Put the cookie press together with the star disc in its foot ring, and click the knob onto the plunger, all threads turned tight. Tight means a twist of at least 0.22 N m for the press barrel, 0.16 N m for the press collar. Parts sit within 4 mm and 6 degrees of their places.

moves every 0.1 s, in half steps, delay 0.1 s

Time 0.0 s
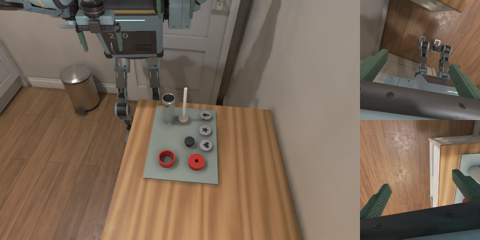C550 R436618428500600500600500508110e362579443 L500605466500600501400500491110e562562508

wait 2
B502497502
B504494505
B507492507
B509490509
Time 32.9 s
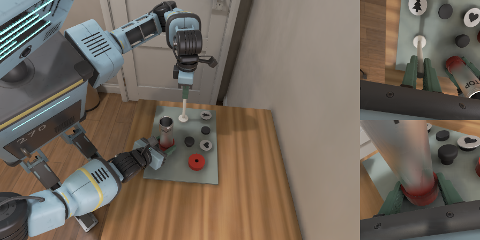C550 R495677370556543571578500438057e416619281 L510648402500600500489500401011e491608475

L500478500500494500500
L500454500500484500496
L499426499500474500504
L499402499500466500500e505460480
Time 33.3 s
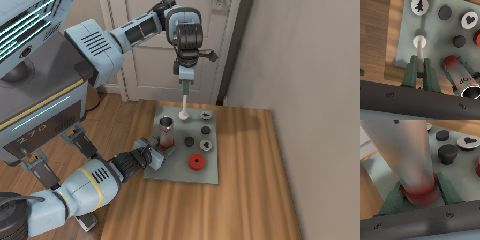C550 R495677370556543571578500438057e416619281 L510638402500600500500500400011e491604473

L497390497500462500500
L493392490500458503500
L485400472499448501500e492420465
L476412452500438500500e478398459
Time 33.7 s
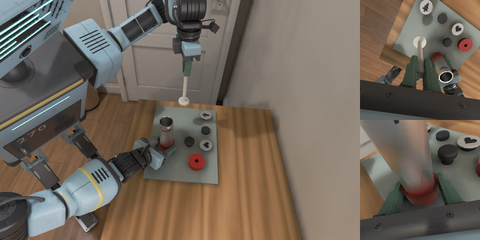C550 R495677370556543571578500438057e416619281 L509615399500600500533500406011e491591467

L466434434500434500500e466388451
L460454420500432500500e468402444
L457472412499430501500
L457482409497432500500
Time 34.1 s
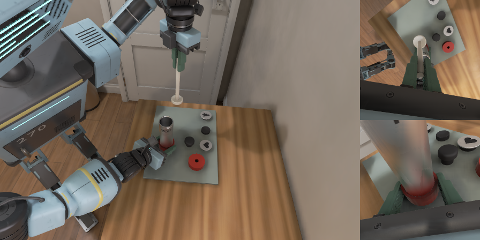C550 R495677370556543571578500438057e416619281 L500604383500600500575500434011e485570455

L462494422497442500500e487454438
L469506437499456501500e495472451
L484518465499474501500e501488473
L494522489
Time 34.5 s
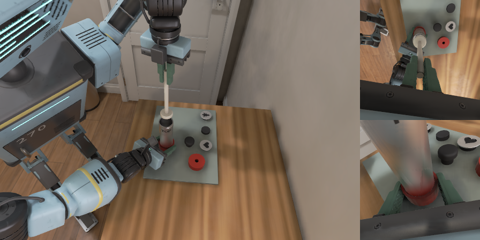C550 R495677370556543571578500438057e416619281 L494604369500600500593500462011e482562444

L500516500
L501506501500500500500
hold
hold
L501512501
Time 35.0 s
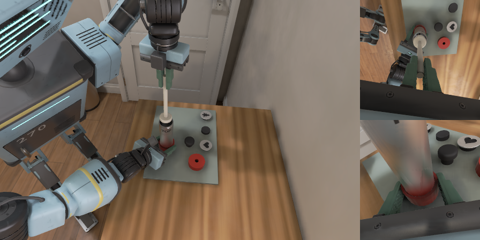C550 R495677370556543571578500438057e416619281 L494606369500600500593500463011e483563445

L501526501
L501536501
L500542500
L500562500
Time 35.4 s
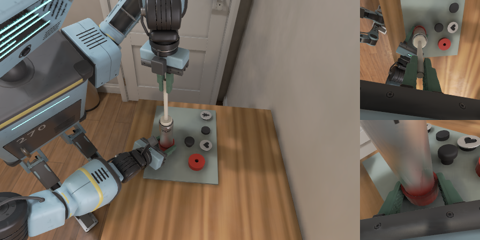C550 R495677370556543571578500438057e416618281 L494612370500600500593500463011e484564445

L501586499
L501598499
L501598499501500499500
L501584499e522526494
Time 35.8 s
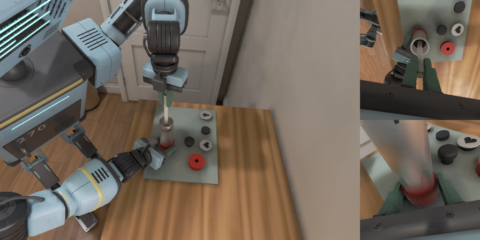C550 R495677370556543571578500438057e416618281 L494629370500600500593500463011e488569445

L501566499500500500500
L501548499
L500532500
L500516500
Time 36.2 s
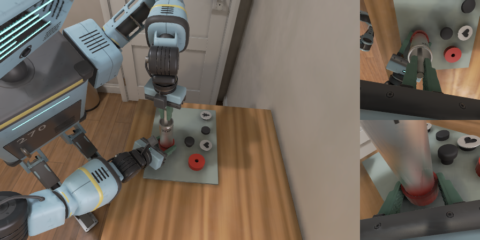C550 R495677370556543571578500438057e416618281 L494641369501600501593500463011e491572444

hold
L501504499
hold
L500500500
hold
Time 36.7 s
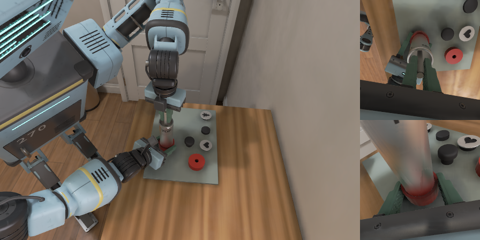C550 R495677370556543571578500438057e416618281 L494643369501600501593500463011e492572444

hold
hold
L500500500500500500521
hold
hold
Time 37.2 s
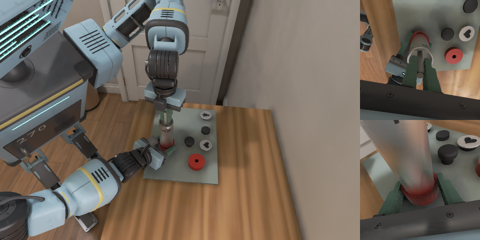C550 R495677370556543571578500438057e416618281 L494643369501600501593500463025e491572444

hold
L500498500500500500540
L501486499500496500540
L501468499500492500534
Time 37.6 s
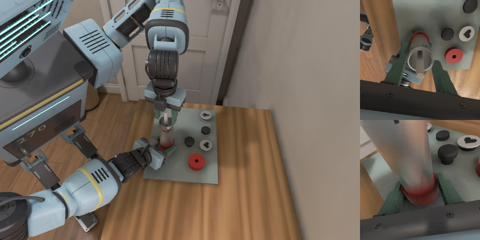C550 R495677370556543571578500438057e416618281 L494641369501600501593500464060e491572444

L504444496500484500500
L511424491500478500500
L535436475500474500500
L561462456500472500500e509494453
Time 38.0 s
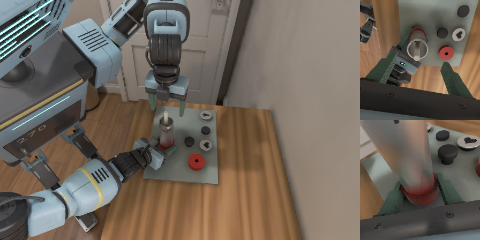C550 R495677370556543571578500438057e416619281 L497628367501600501598499478080e488567442

L581486444499472501500e528514439
L585498440499474501500e538530437
L579516446499472499500e543542438
L570536450499470499500e537544444
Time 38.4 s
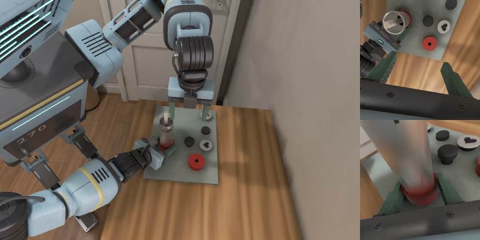C550 R495677370556543571578500438057e416618281 L515627355500600501600500499080e495572429

L546562466499470499500e533548465
L519588485499472499500e529548489
L506602497499474499500e524540501
L501602501499474501500e520536500
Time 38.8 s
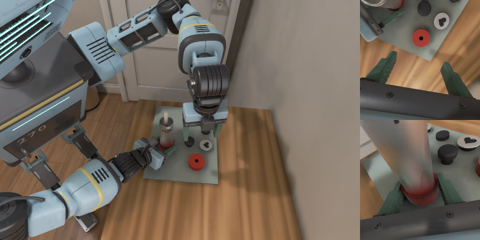C550 R495677370556543571578500438057e416618281 L521644351501600500598499521080e501582424

L500600500499476501500
L500598500500476500500
L499582499499482499500
L499568499497490500500
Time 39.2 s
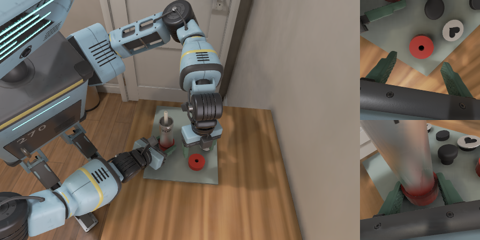C550 R495677370556543571578500438057e416618281 L521665350500600500593500537080e504588422

L500548500500496500500
L500530500500498500500
L500516500
hold
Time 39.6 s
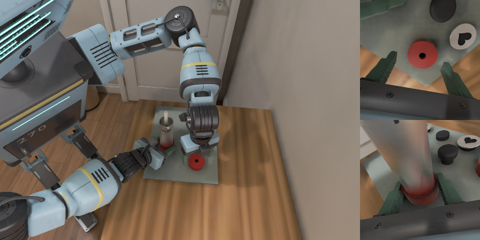C550 R495677370556543571578500438057e416618281 L521672351500600500592500539080e505591421

hold
hold
L504510501
L506522506
L506530506
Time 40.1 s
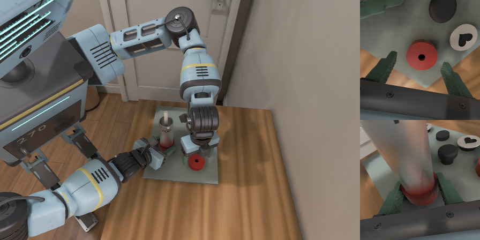C550 R495677370556543571578500438057e416619281 L521675351500600500592500539080e506592421

L503532503e507520498
L501526501
L500518500500500500468
hold
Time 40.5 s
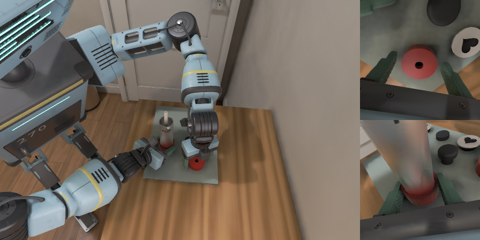C550 R495677370556543571578500438057e416618281 L522680352500600500592500539076e507595420

L500502500
hold
L500496500
L500480500500492500500
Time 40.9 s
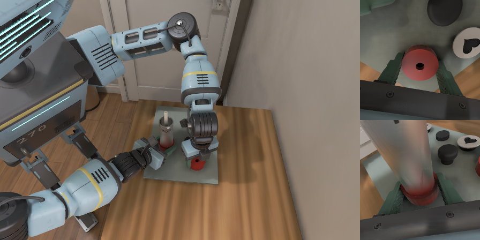C550 R495677370556543571578500438057e416618281 L522680352500600500592500539058e507595420

L500456500500480500500
L500424500500464500500
L500402500501454501500
L500390500501450501500e479454513
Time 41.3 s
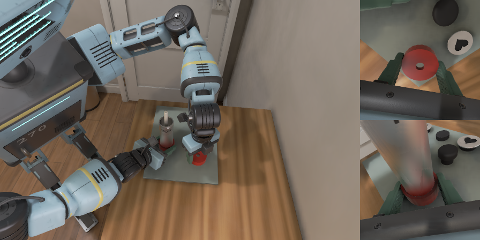C550 R495677370556543571578500438057e416618281 L522665351500600500580500560058e504587422

L499390501500448500500e485468516
L496390504500444500500e486472517
L489394509499440501500e479462513
L479408513500436500500e473456516
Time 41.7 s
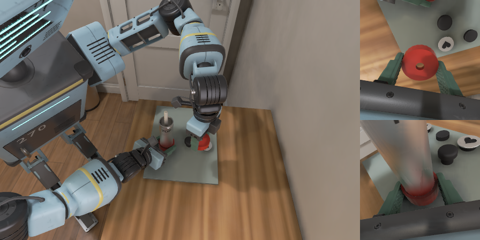C550 R495677370556543571578500438057e416619281 L521642352500600499549500587058e500580426

L468426519501432501500
L461446526501430501500
L455462529500430500500
L450474532500432500500
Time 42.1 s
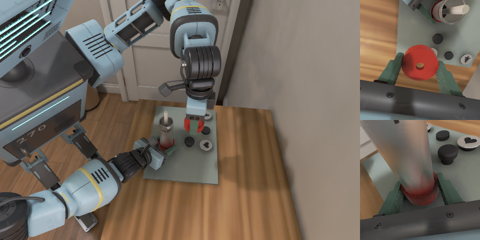C550 R495677370556543571578500438057e416619281 L513629357501600500499500600058e494571432

L446482537500432503500e475480540
L444488538500430503500e475484543
L443492537499432501500e471480542
L447498532500438500500e471482536
